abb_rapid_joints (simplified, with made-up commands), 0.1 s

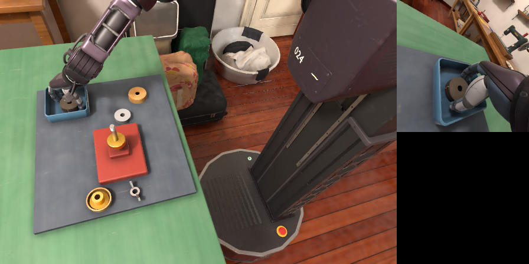R joints 79 29 -120 60 53 -49 98, 632 -257 33, 1 0 -100, 79 -61 0, 62, tips 12 2 105, 20 76 105, 5 76 105, -8 34 55, -18 33 50. Torso joints 674. Base. Camera 473 302 653, -24 -50 -83, -95 28 10
MoveAbsJ [79.2,29.2,-120.1,59.7,53.0,-49.3,97.7], v10, fine, tool0;
g_MoveTo 61.7;
Set_thumb [12.1,1.9,104.5];
Set_index [20.0,76.1,105.3];
Set_middle [5.3,76.2,105.4];
Set_ring [-8.0,33.9,55.1];
Set_little [-17.7,32.9,49.7];
Set_torso [673.8];
Set_base [0.0,0.0,0.0];

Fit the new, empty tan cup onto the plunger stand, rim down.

MoveAbsJ [80.9,30.5,-119.9,62.6,53.0,-50.9,97.7], v150, fine, tool0;
Set_thumb [12.2,2.0,104.6];
Set_index [19.9,76.3,105.3];
Set_ring [-8.1,34.0,55.2];
Set_little [-17.8,33.1,49.6];
